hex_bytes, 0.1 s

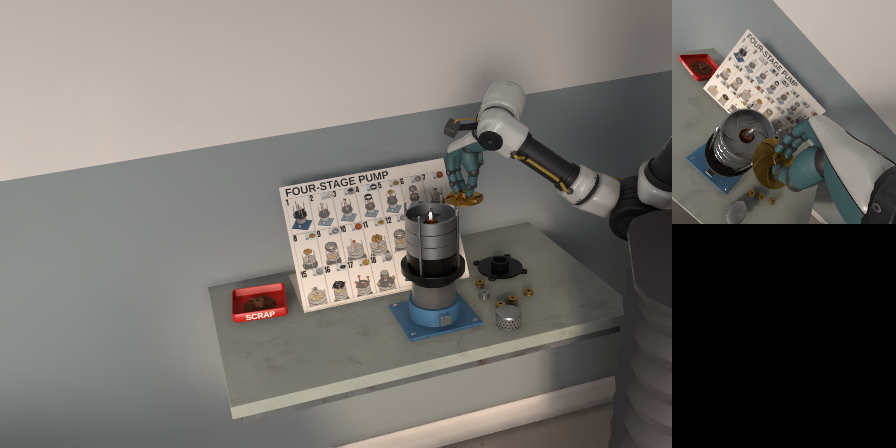R 214 569 1332, 0 100 -1, -44 1 90, 14, tips 14 31 124, 23 61 126, 5 59 125, -10 43 56, -22 42 51. Base. Camera 880, -4 43 90, 100 9 0

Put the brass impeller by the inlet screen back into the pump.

8C8879812800800800FEF800800800800800800800800800800800800800800800800800800
